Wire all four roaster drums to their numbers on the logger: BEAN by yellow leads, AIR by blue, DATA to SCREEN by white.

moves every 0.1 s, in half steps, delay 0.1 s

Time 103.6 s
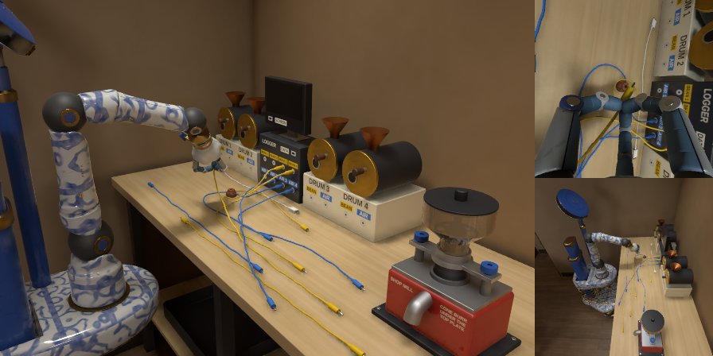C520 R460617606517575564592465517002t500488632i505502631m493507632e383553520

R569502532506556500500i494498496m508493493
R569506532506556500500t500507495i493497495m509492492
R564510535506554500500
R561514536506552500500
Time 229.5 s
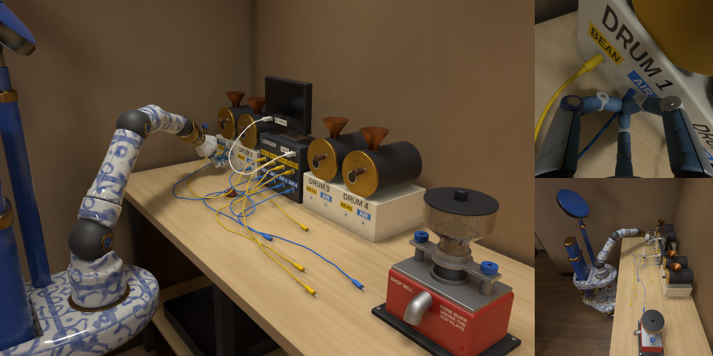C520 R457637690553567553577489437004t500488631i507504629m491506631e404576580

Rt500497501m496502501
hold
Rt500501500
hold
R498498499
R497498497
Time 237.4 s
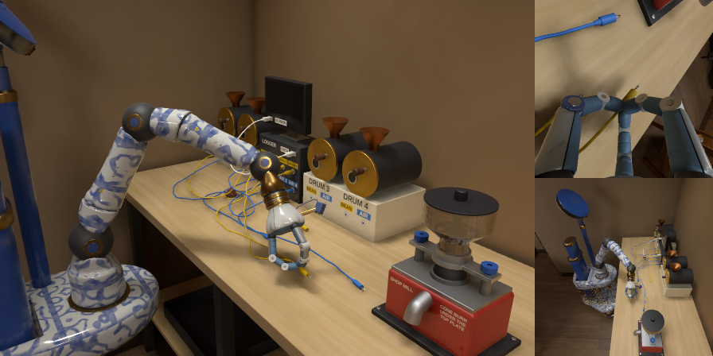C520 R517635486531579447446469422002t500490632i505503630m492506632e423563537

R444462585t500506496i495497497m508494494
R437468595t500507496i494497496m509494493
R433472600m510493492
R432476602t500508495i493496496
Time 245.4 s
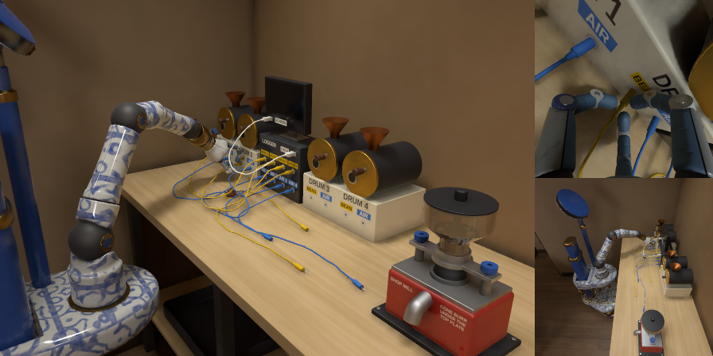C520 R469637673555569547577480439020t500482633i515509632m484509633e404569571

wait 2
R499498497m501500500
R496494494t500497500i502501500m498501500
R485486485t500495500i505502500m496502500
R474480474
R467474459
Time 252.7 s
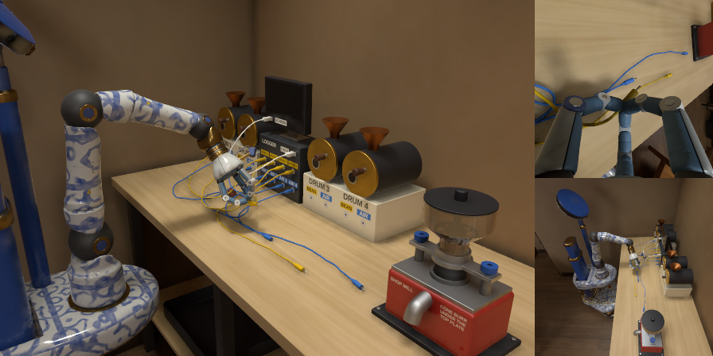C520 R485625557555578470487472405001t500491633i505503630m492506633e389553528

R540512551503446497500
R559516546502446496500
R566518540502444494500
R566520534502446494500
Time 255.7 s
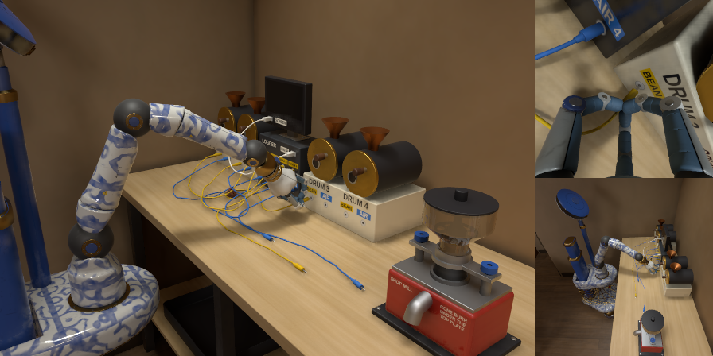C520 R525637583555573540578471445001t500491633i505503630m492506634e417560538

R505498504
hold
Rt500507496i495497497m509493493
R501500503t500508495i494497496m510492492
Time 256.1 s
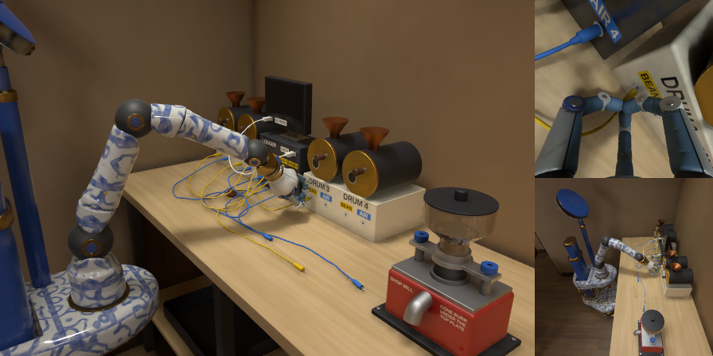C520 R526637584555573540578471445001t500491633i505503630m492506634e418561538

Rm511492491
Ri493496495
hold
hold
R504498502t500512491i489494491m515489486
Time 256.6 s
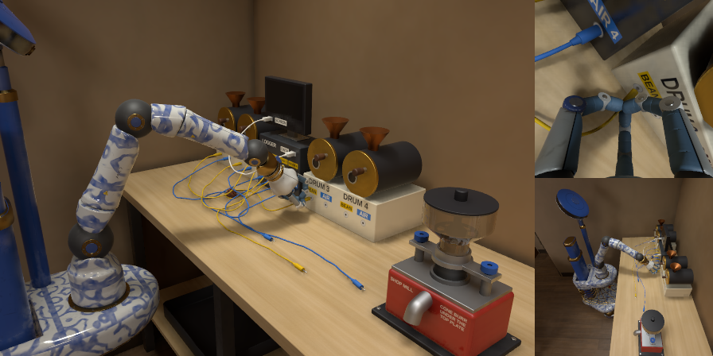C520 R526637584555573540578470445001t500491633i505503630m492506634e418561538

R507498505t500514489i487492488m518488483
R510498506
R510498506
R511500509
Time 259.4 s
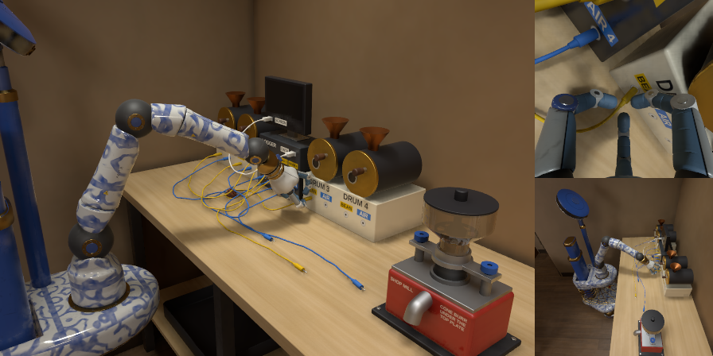C520 R526635584555573540578471445024t500480633i518510632m483510632e417560538

R449470460
R445472456499504502500
R447476455499510502500
R456484465498524504500
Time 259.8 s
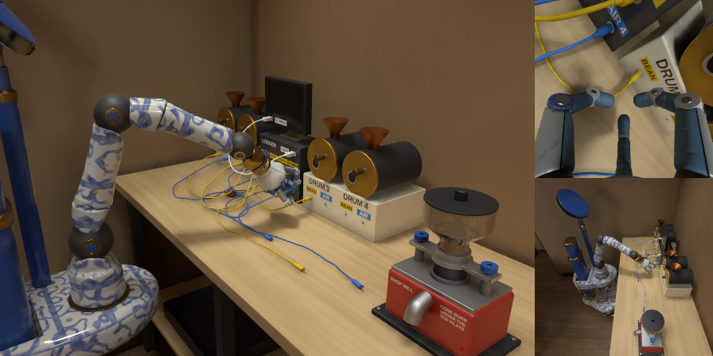C520 R516629576556573539577470444030t500477633i520512632m481511632e405556533

R466492471498536504500
R469494475498546504500
R466494471500552506500
R467494469500556504500
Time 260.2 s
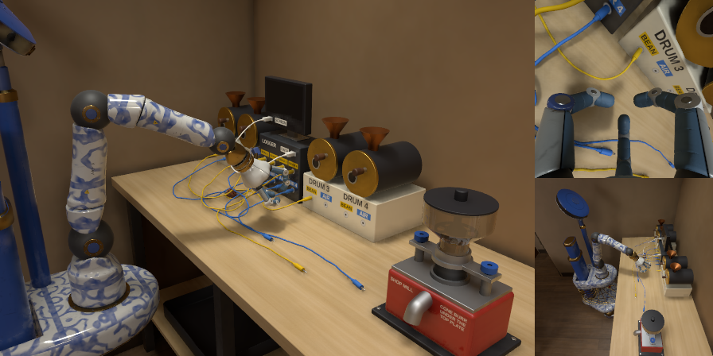C520 R508627569561574527566471430030t500477633i520512632m481511632e394554529

R468496467498556504500
R468498467497556503500
R471500466496558505500
R472506467496558505500
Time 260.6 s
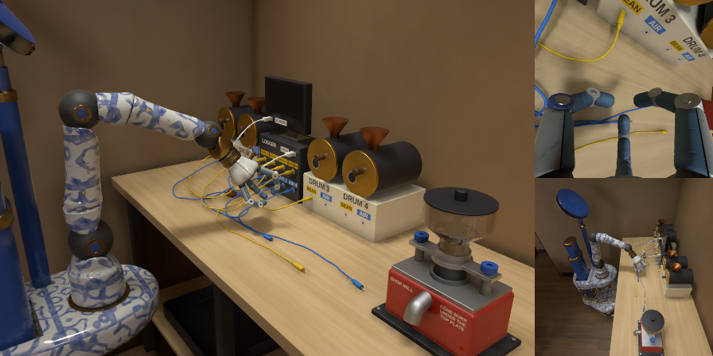C520 R500626561564576498529473408030t500477633i520512632m480511632e389553528

R474514468496556505500
R479520468496554505500
R486526471498552506500
R493528480498546504500
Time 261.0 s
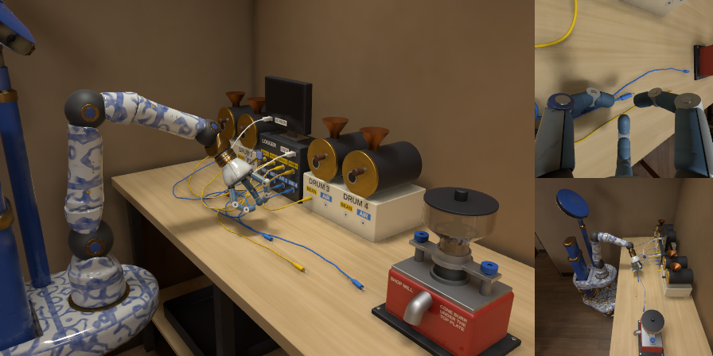C520 R494628554557578474495472404030t500477633i520512632m480511632e393554531

R498528484497538503500
R501528487497522503500
R505528489499508502500
R503518493
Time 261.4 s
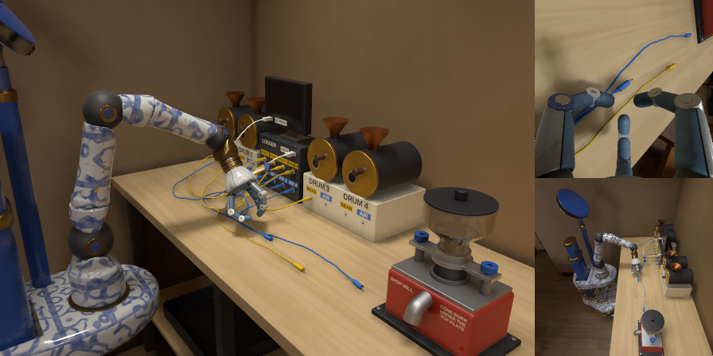C520 R493635548543579456466469411030t500477633i520512632m480511632e401555536

hold
R500502500
hold
hold
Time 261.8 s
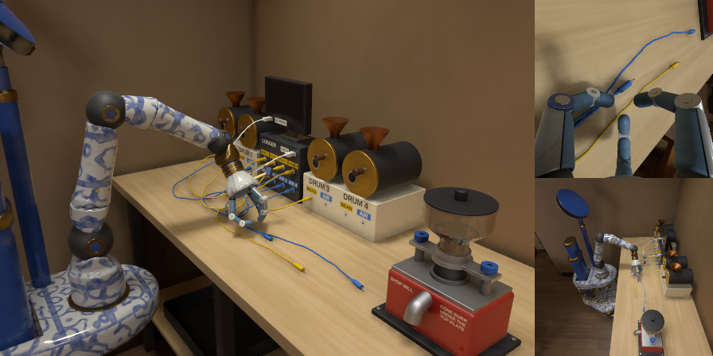C520 R493637547543579456465470411030t500477633i520512632m480511632e402555536

hold
R507510492500512500500t500506500i496498500m504498500
R517522485500524500500
R520530482500528500500t500505500i496498500m504498500
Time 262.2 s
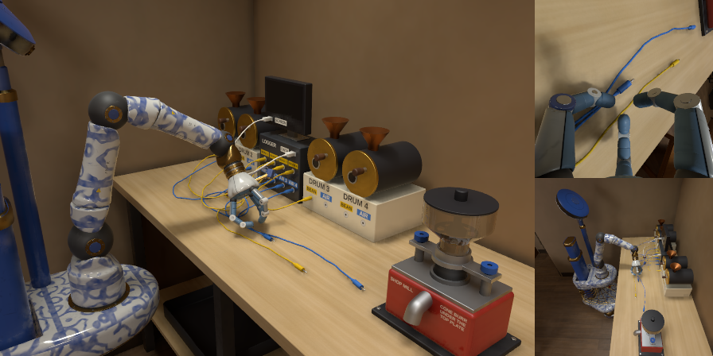C520 R493638547541579455462470413028t500478633i520511632m481511632e403556537

R518530483500528500500t500503500i496498500m504498500
R513526490500518500500t500500499i498499499m501499499
R507522494t500502498i496497497m504497497
R502514496t500504500i497498500m503498500
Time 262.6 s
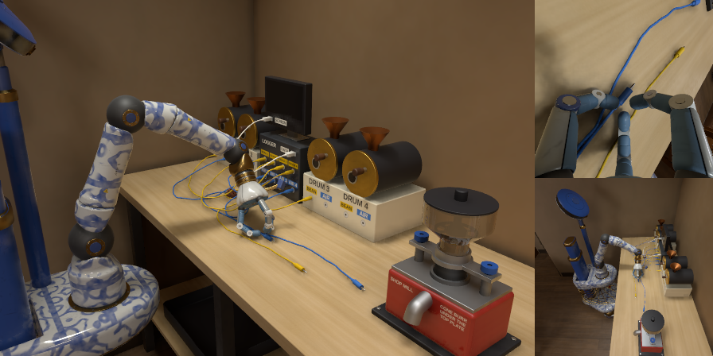C520 R497645543532579448447469421018t500484632i515509632m486508632e412559542

R501506498t500503501i497498501
R500504500t500503502i498499502m502499502
R501506498t500504501i496498501m503498501
Ri496498500
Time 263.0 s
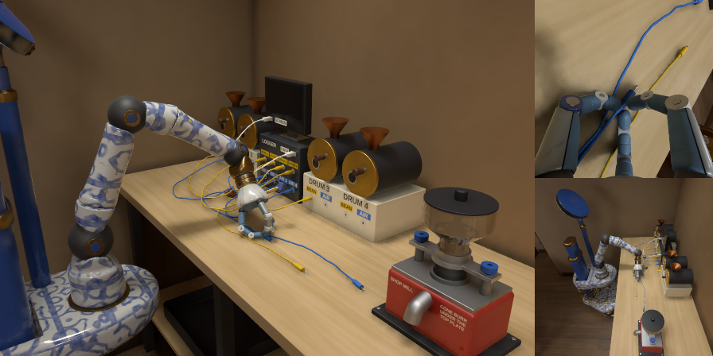C520 R497646543532579448447470421010t500487632i512507632m489507632e413559542

R499506497t500499500i495497500m499499500
Rt500502499i497498498m502497498
Rt500504498i495497497m504496497
hold
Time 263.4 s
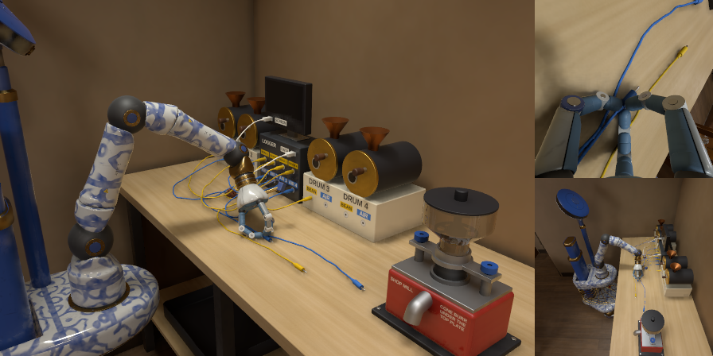C520 R497646543532579448447470421007t500489632i510505633m490507633e413559542

Rm504496497
Rt500504498i496498498m505496496
Rt500505497i496498498m505495495
hold
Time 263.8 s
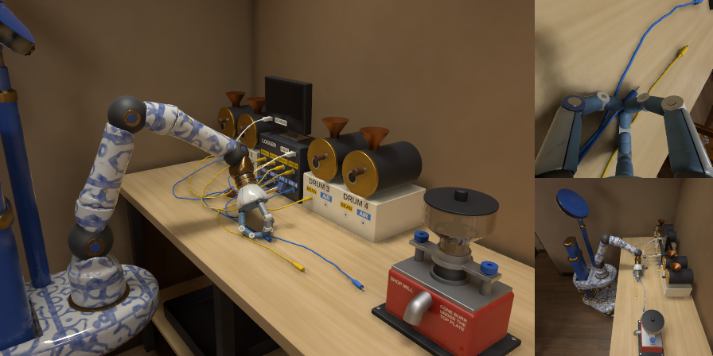C520 R497646543532579448447470421004t500490632i507504630m491507633e413559542

Rt500505497i496498499m507494495
Rt500505497i496497498m507493495
hold
Rt500507496i494496497m508493493
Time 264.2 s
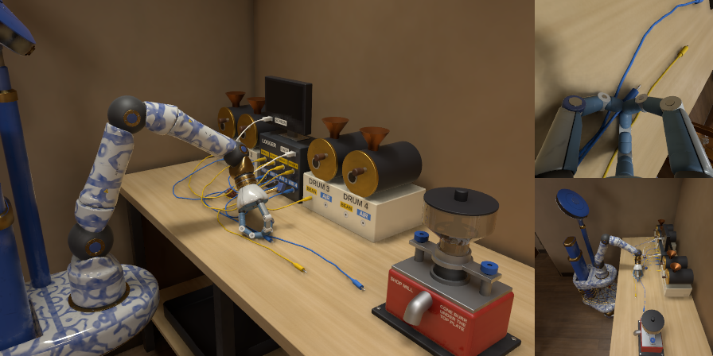C520 R497646543532579448447470421001t500491632i505503629m492507632e413559542

R501498498
R501484498
R501472498498496499500t500508495i494496496m509492492
R500468500500488500500t500506496i497498498m507494495
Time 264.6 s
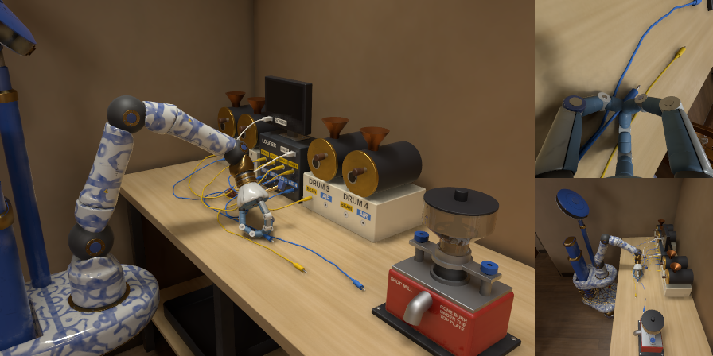C520 R497645543532579448447469421001t500491633i505503630m492507633e412559542

R501470503501476498500
R504470502502466496500i496498498
R506470502502456496500
R507470503503450497500
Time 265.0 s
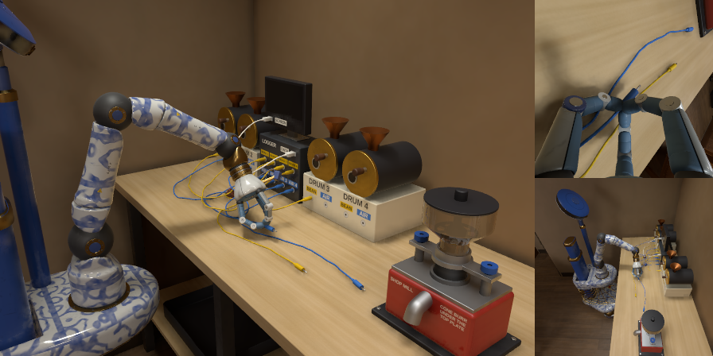C520 R498638544543579456464471411001t500491633i505503630m492506633e406556538

R508470506503448497500t500507496i495497497m508494494
R514472508502448496500t500508495i494496496m509493492
R517476511502446496500i493496495m510493491
R521484513502448496500t500509494
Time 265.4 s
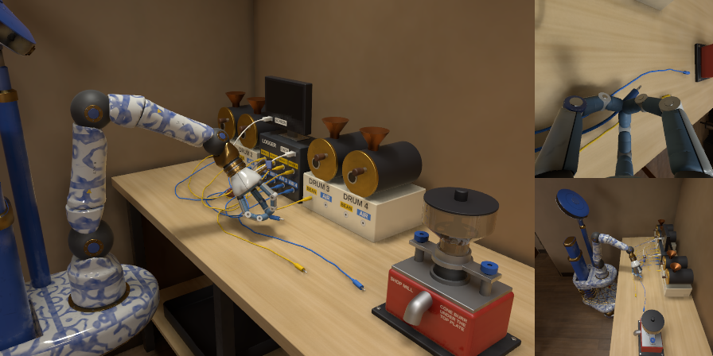C520 R501632546559578478500473404001t500491633i505503630m492506633e395554531

R524488516502446494500
R525494517502446494500
R525498517502446494500m511492491
R525500517502448496500
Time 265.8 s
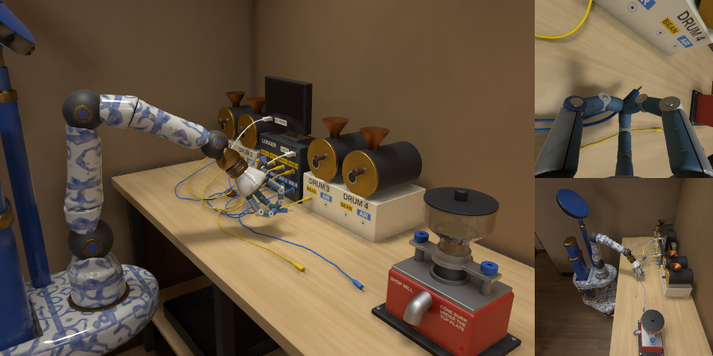C520 R507629550565576504536473411001t500491633i505503630m492507633e392553528

R526502515500450494500
R526504515500450494500i493495495
R524502516500452494500
R522502515501458492500
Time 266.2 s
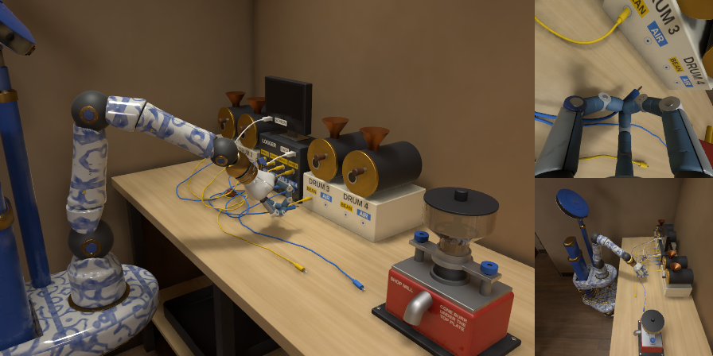C520 R512630554562573527565471429001t500491633i505503630m492506633e396554528

R525504519502466494500t500508494i494496495m510493492
R540512529502482496500t500507495i495496496m509493493
R554520537501494498500i496497497m508494494
R550522536i495496496m509493493
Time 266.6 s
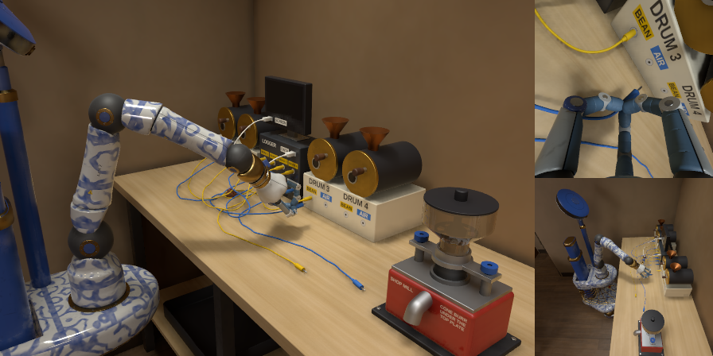C520 R520632559558571539576469443001t500491633i505503631m492506634e406556530

R542520530t500508495i494496496m510493492
R531516524
R521512517t500507496i495497497m508494494
R511506509t500507495m508494493
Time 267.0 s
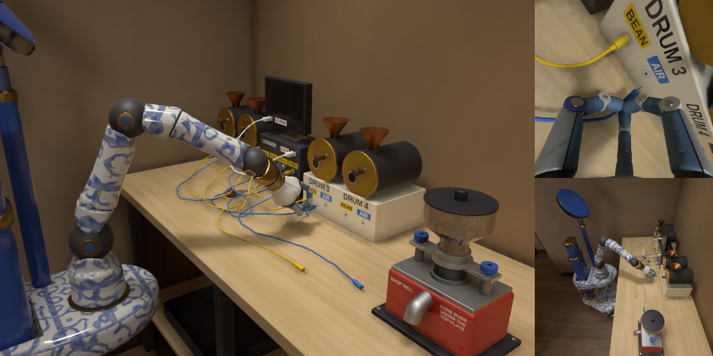C520 R528636565558571540576469443001t500491634i505503631m492506634e416559533

hold
R502500501
hold
hold
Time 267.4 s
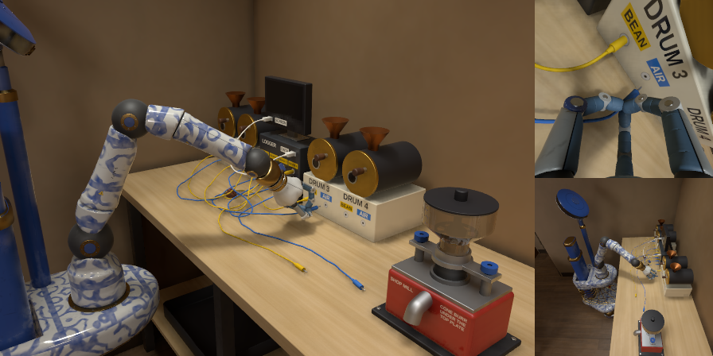C520 R529637566558571540576469443001t500491634i505503631m492506634e418560534

hold
hold
R506496507497494503500
R513494512494490508500
R514494512494490510500
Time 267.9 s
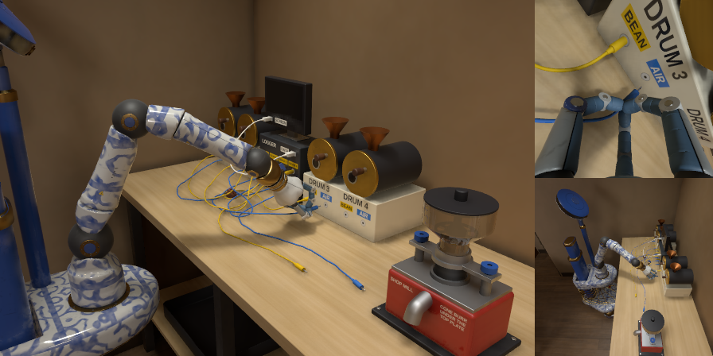C520 R530636566557572540577469444001t500491634i505503631m492506634e418560534

R513494510494490508500
R512498507496494505500
R511506505
R510506502
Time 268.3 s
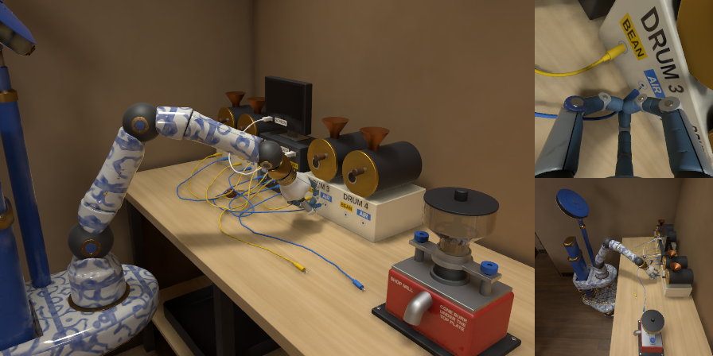C520 R532636569550577541583472451001t500491634i505503631m492506634e423563537

R510506502
R508506501
R506504500
R506500502
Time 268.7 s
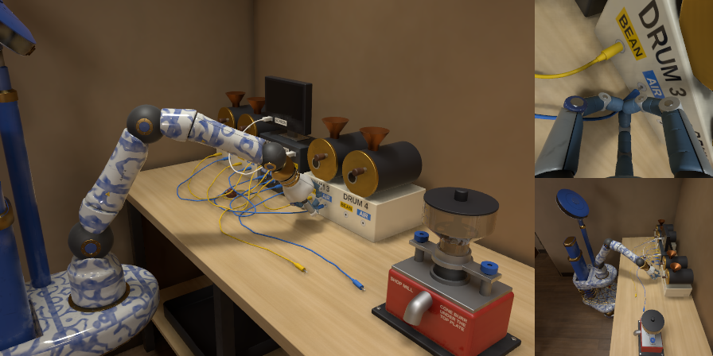C520 R534637569550577540583472451001t500491634i505503631m492506634e425564537

R505498504
R504498506t500508495i494496496m510493493
Rt500508494i493495495m511493491
Rt500509493i493495494m512492490
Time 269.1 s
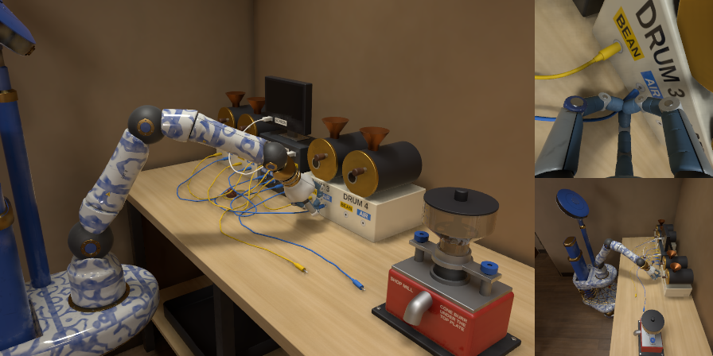C520 R535637570550577540583472451001t500491634i505503631m491506634e426565538

hold
hold
R505500504t500513490i488493490m516490486
R507498505t500515489i486491488m518488483
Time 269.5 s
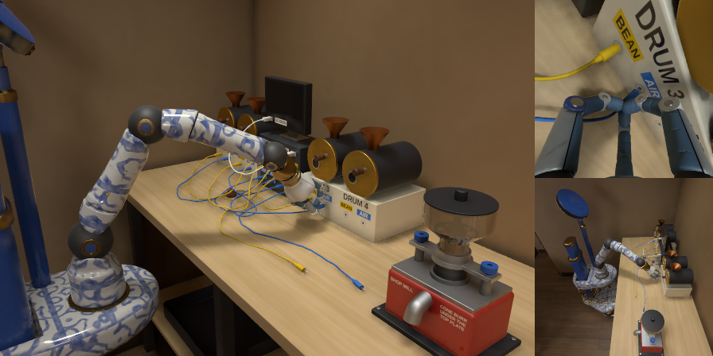C520 R535637570550577540582472451001t500491634i504503631m491506634e426565538

R508498506t500515488i486491487
R510498506
R511500509m519488482
R513502510
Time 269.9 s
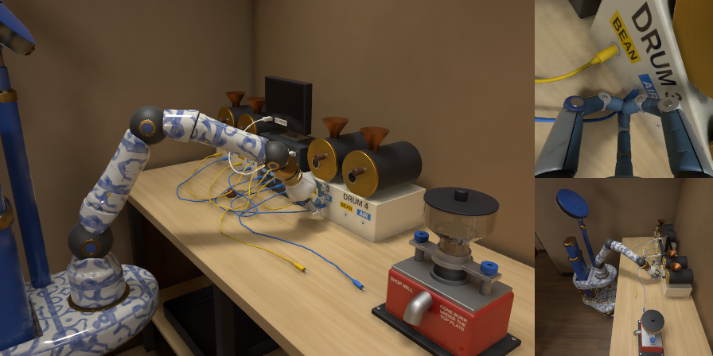C520 R536637570550577540583472451000t500491634i504503630m491505634e427565538

R515502511
R515500511
R511500509
R511502509
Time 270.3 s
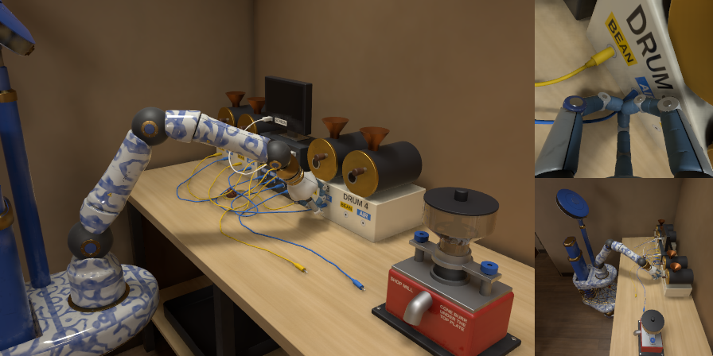C520 R537636571550577540583472451000t500490634i503502630m490505634e428566539

R512504507
hold
hold
R504504502
R496504498500500500500i487493488m520490483
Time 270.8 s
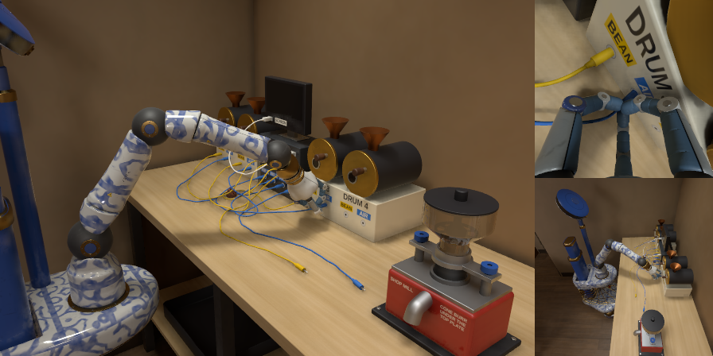C520 R537636571550577540583472451000t500490634i503502630m490504633e428566539

R497502497t500511491i493496493m514493488
Rt500500496i503501499m503499495
Rt500493498i510505502m495503498
R500500500t500491500i511506503m493503500
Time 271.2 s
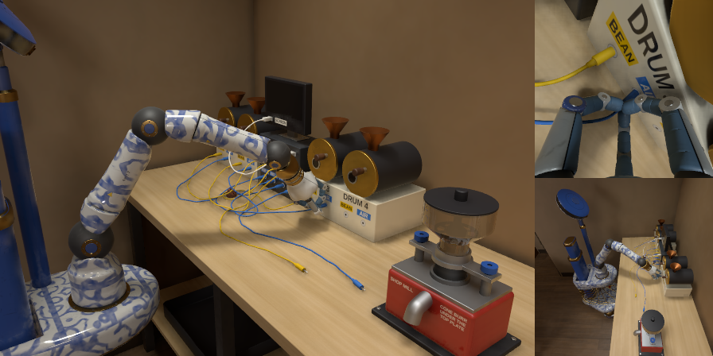C520 R537637571550577540583472451002t500490632i505503629m491506632e428566539

Rt500492501m492504501
Rt500497501m496502501
Rm499501500
Rt500501500
hold
R500498500
R498496499
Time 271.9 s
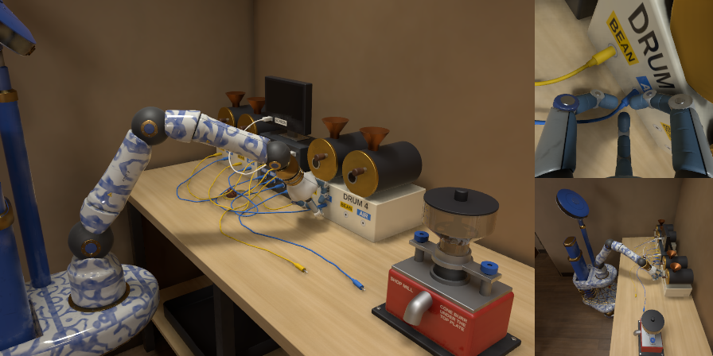C520 R537637571550577540583472451019t500482633i515509632m484509633e428566539

R495494496t500497500i503502500m498501500
R484488487t500494500i505503500m496502500
R473478476t500495500
R465472464
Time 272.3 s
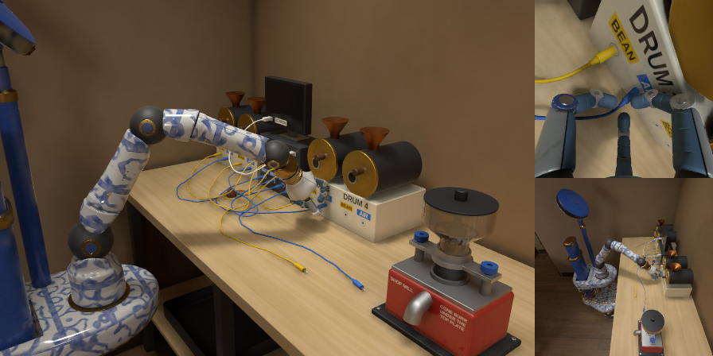C520 R535635570550577540583472451024t500480633i517510632m483510632e426565538

R461470454
R455470441
R453474431
R460482438499510502500
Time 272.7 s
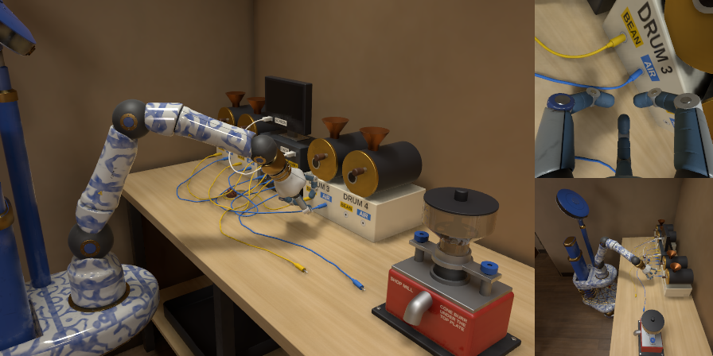C520 R527629560550576540582472451030t500477633i520512633m481511633e416560533

R471488454499524502500
R479492461499536502500
R479494461499544502500
R480498459498548504500
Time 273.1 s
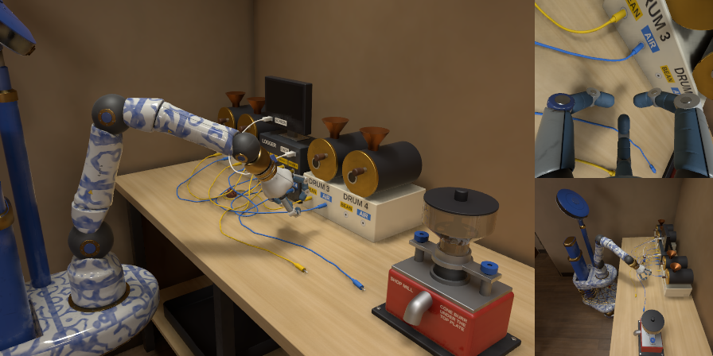C520 R520626549554577534576472441030t500477633i520512633m480511633e406556530

R481498458498552504500
R481498456498554504500
R481498456499554502500
R484502455497554501500
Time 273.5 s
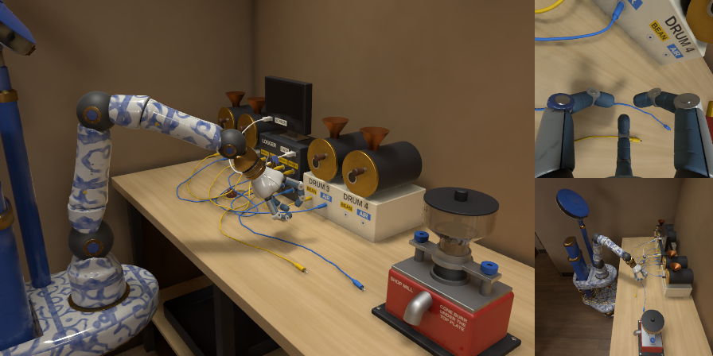C520 R516626540561578512550473418030t500477633i520512633m480511633e398554529

R486504455497556503500
R486506455497556503500
R487506453497556501500
R488510454497554501500
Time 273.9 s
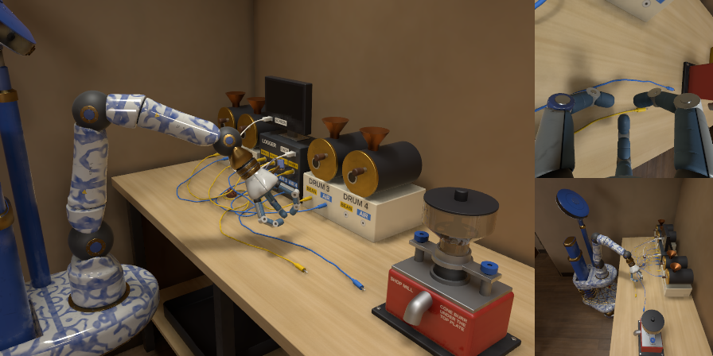C520 R512626528559579484510473404030t500477633i520512633m480511633e397554529

R491516458497554503500
R493520460497552503500
R495522465495548502500
R499524471497544501500
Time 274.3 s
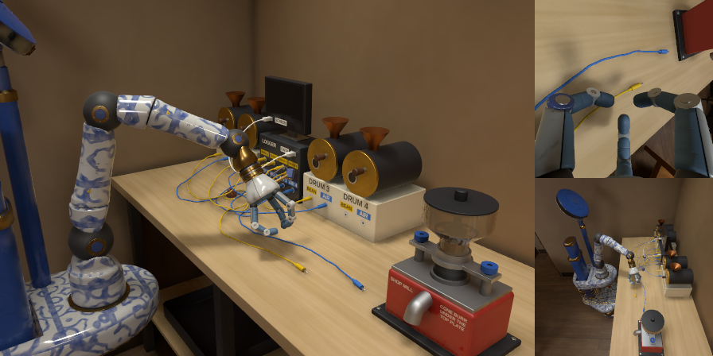C520 R509630518547579461473471408030t500477633i520512633m480511633e402555533

R502526479497536501500
R502526484497520501500
R505524487
R502516490
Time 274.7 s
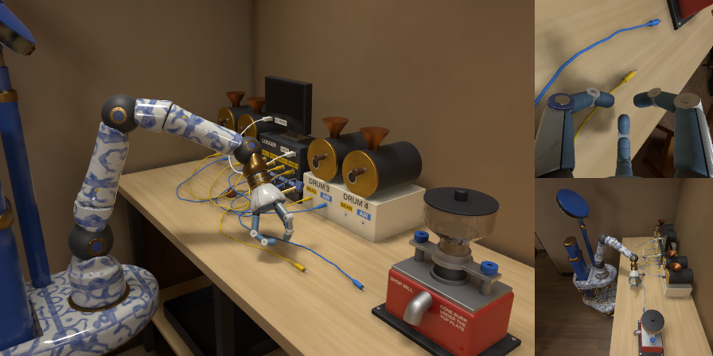C520 R509635512535579449451469419030t500477633i520512633m480511633e410558539

hold
R500502500
hold
hold
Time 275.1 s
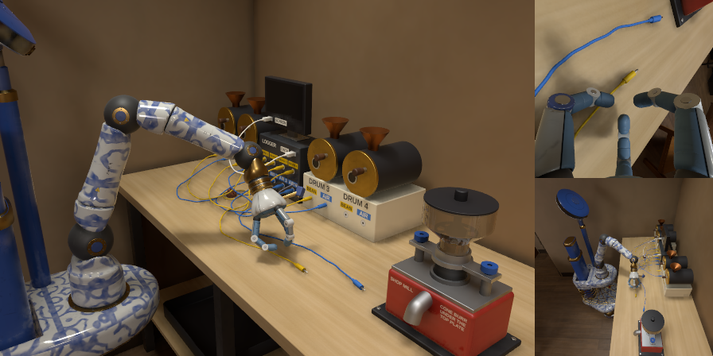C520 R509637511535579449451469419030t500477633i520512633m480511633e412558539

hold
R513510488t500506500i496497500m504498500
R527520476
R534526471500498500500t500506500i496497500m504498500
